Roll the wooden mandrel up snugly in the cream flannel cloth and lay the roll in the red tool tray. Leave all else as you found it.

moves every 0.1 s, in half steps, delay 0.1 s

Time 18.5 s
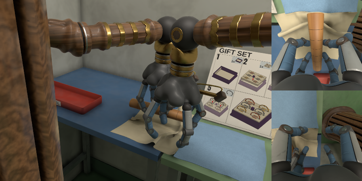C524 R532594391500600500404500473100t500440679i559500679m500559679r434501678e592493312 L522598435500600500529500404056t500539678i538496678m503463678r462503678e434522380

R491500516498500498500i508500500m500508500r496500501 L446492583e506498510
R485498527r504500501 L448492580
R480498537498500496500t500499500r507500501 L448492580
R478498545498500494500 L442494581
R476498549498498494500 L437494577
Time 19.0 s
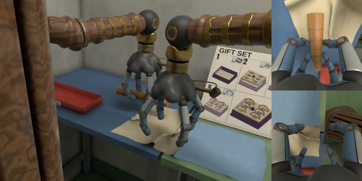C524 R529594398502600498404501474119t500431679i569500679m500569679r429500679e588497322 L508597458500600500529500404056t500539678i538496678m503463678r462503678e435522384

R478500549500498494500 L433496571
R478500549500498494500 L429500565502498500500
R478498549498498494500e466520548 L425502559
R476498547 L421502560
R476498547500500496500 L421500560
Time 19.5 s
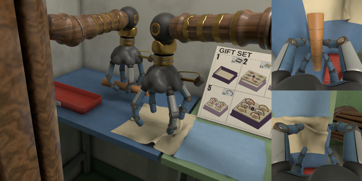C524 R524595411507600495404505472119t500431679i569500679m500569679r430500679e580502335 L490597477500600500530500404056t500539678i538496678m503463678r462503678e434522389

R478498549500498494500 L423500560
R478500549498498494500 L423502560e519492525
R478502547498498494500 L423502558e523490529
R482510543 L425502557
R486520535502500498500 L423500560
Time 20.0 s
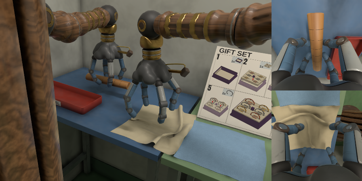C524 R519595425511599493405509470119t500431679i569500679m500569679r430500679e571503350 L469598494501600500529499404056t500539678i538496678m503463678r462503678e437520396

R489526527502500498500 L430500553
R495524516 L442500543
R498516508 L463498528
L484496511
R500498498
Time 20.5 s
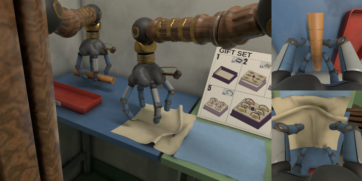C524 R517601431512599493405510470119t500431679i569500679m500569679r430500679e567504354 L454599506501600500530500405056t500539678i538496678m503463678r462503678e439518403

hold
hold
hold
hold
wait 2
R504524496 L502496496
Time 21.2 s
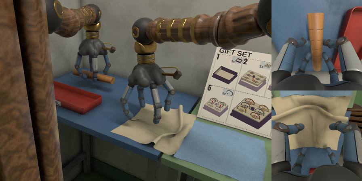C524 R517601431512599493405510470119t500431679i569500679m500569679r430500679e567504354 L454599506500600500530500405056t500539678i538496678m503463678r462503678e439518403

R506546492
R504546494
R502532496
R500516498
hold
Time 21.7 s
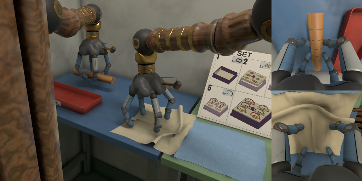C524 R518610430512599493405509470119t500431679i569500679m501569679r431499678e565506353 L454599506500600500530500405056t500539678i538496678m503463678r462503678e439518403

hold
Rr499501501
Rt500497500i503500500m498504501r496502501
R498504502t500492500i508500500m498511501r490502501
R496502506t500487500i513500500m498519500r481502500
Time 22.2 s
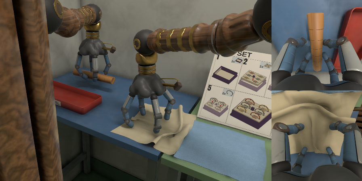C524 R518610430511599494405509470121t500429679i571500679m501569679r431499679e565506353 L454599506500600500530500405056t500539678i538496678m503463678r462503678e439518403

R492502510t500484500i516500500m498527499r473501499
R491504512t500483500i518500500m498531497r469501497
R487504513t500485500i518500499m498532495r468500495
R487504513498498498500t500487500i517500499m498529494r470500494
R485502515t500490500m500517497r478499495
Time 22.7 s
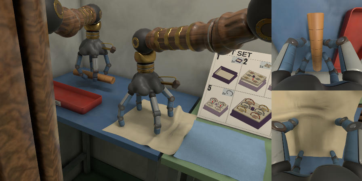C524 R516610434511599494405509470185t500404679i597500679m498609676r392501676e562505357 L454599506500600500530500405056t500539678i538496678m503463678r462503678e439518403

R485498517t500492500m501495503
R483498517t500496500m501486505r501500502
R483498515t500500499m501486504r514500505
R485498517502500498500t500501500m500489503r517499506
R485500517m500492503r517500505
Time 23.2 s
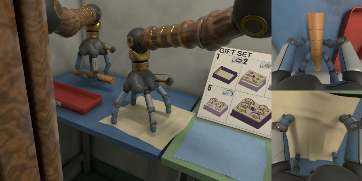C524 R511610439511599493405509469193t500395679i605500679m500608678r384500676e558505363 L454599506500600500530500405056t500539678i538496678m503463678r462503678e439518403

R483502517m499494502r513500503
R483502517500498498500r509501502
R481502517
R481502515
R481504515m498499500r499503500
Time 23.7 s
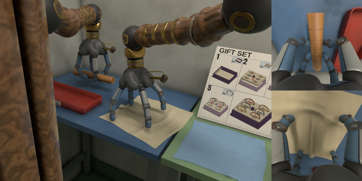C524 R507609444511599494406509469187t500395679i605500679m501602680r401498680e554504368 L454599506500600500530500405056t500539678i538496678m503463678r462503678e439518403

R483504517m498500500r498503500
R485502517m498501500r497503500
R485502517r496503499
R487502515500498498500m499501500r496502499
R489502515m499501500r495502499
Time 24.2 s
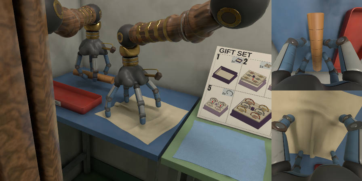C524 R502609450511599494406509468188t500395679i605500679m500603679r399501679e550502374 L454599506500600500530500405056t500539678i538496678m503463678r462503678e439518403

R491502514r496500500
R493500512
R494500510m499500500r499499500
R496500510500498498500
Rr501499500
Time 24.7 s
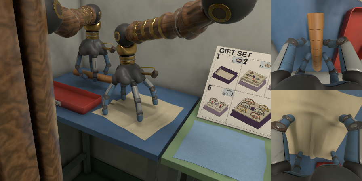C524 R500609454512599494406509468190t500395679i605500679m499605679r394501679e547501378 L454599506500600500530500405056t500539678i538496678m503463678r462503678e439518403

R500500500500500498500
hold
Rr501500500
R502498498t500502500i496500500m500497500r503500500
R500490500t500508500i491500500m500492500r509500500
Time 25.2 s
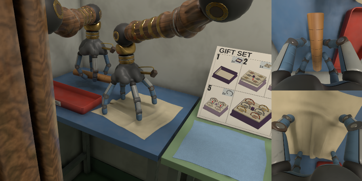C524 R500609454512599494406509467189t500396679i604500679m499604679r396500679e546500378 L454599506500600500530500405056t500539678i538496678m503463678r462503678e439518403

R500482502t500511500i487500500m501488500r512500500
R498478502t500509500i488500500m501489500r512500500
R498480500t500506500i488500500m500489500r512500500
R496486500t500505499i487500500m500488500r512500500
R498492502t500505499i487500500m500488500r512500500
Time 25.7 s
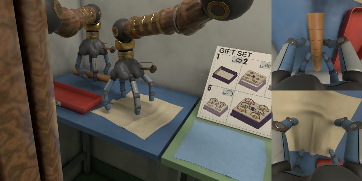C524 R499605455512599494406510467157t500409679i584500679m500586679r415500679e547500379 L454599506500600500530500405056t500539678i538496678m503463678r462503678e439518403

R498496502t500507500i495500500m500489500r511500500
R496498502t500509500i495500500m500495500r505500500
R496500500t500510500m500496500r504500500
R496500500t500505500i499500500m500499500r501500500
R496500502t500504500i488500499m500488499r512500499
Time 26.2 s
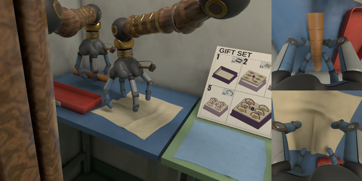C524 R498605456513599494406510467135t500422679i576500679m500576679r424500679e546499380 L454599506500600500530500405056t500539678i538496678m503463678r462503678e439518403

R496498502t500499500i499500500m500499500r501500500
R498498500t500501500i499500500m500499500r501500500
R498500500t500503500i505500500m500504500r495500500
R496500502i503500500r497500500
R496500502m500502500
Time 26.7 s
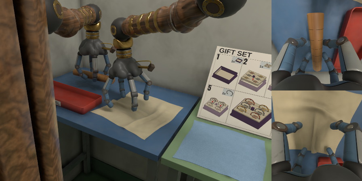C524 R497605458513599494406510467129t500425679i574500678m500573679r426500679e545499382 L454599506500600500530500405056t500539678i538496678m503463678r462503678e439518403

R496502502
R496506502
R498508500
R498512500
R496514498
